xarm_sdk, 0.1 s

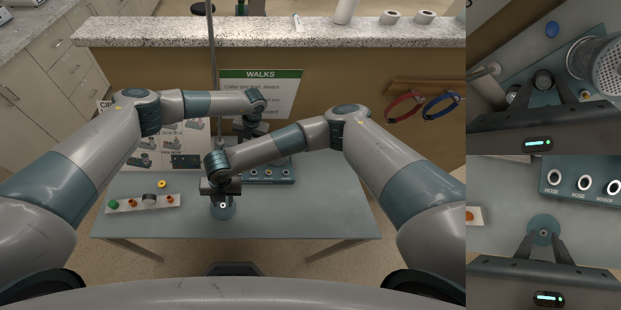R 400 38 47, 0 0 -100, 0 -100 0, 44. L 628 -64 70, 0 0 -100, -37 -93 0, 56. Base. Head 0 55. Camera 128 0 750, 57 0 -82, 0 -100 0
right.set_servo_cartesian([400.5, 38.4, 46.6, -179.9, 0.0, -0.2])
right.set_gripper_position(294)
left.set_servo_cartesian([628.5, -64.2, 69.7, -179.8, 0.0, -22.0])
left.set_gripper_position(369)
base.move(0.0, 0.0, 0.0)
head.move(0.1, 55.0)

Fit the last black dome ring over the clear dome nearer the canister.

right.set_servo_cartesian([400.9, 38.5, 46.3, -179.9, 0.0, -0.3])
left.set_servo_cartesian([628.6, -63.7, 68.8, -179.8, 0.1, -44.7])
left.set_gripper_position(350)
base.move(0.0, 0.1, 0.0)
